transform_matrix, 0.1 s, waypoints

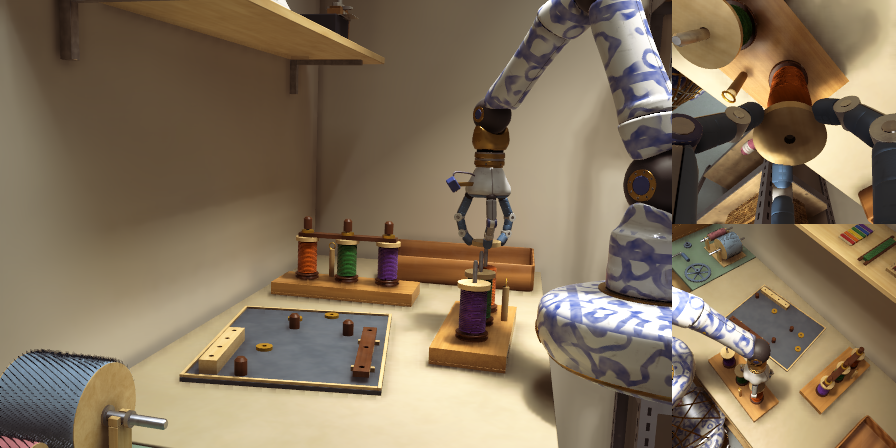R 333 -274 964, 0 1 -100, 25 -97 -1, 49, tips 0 -25 146, 27 17 146, -35 19 146. Base. Camera 258 1121 1189, 27 -95 -14, -96 -27 2
matrix: 0.969 0.246 -0.001 0.333 0.245 -0.969 0.012 -0.274 0.002 -0.012 -1.000 0.964; gripper: 0.049; thumb: 0.000 -0.025 0.146; index: 0.027 0.017 0.146; middle: -0.035 0.019 0.146
base: 0.000 0.000 0.000

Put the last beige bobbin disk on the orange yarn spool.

matrix: 0.969 0.246 -0.001 0.334 0.246 -0.969 0.011 -0.274 0.002 -0.011 -1.000 0.940; gripper: 0.034; thumb: 0.000 -0.018 0.143; index: 0.019 0.013 0.144; middle: -0.022 0.011 0.143
base: 0.001 0.000 0.001
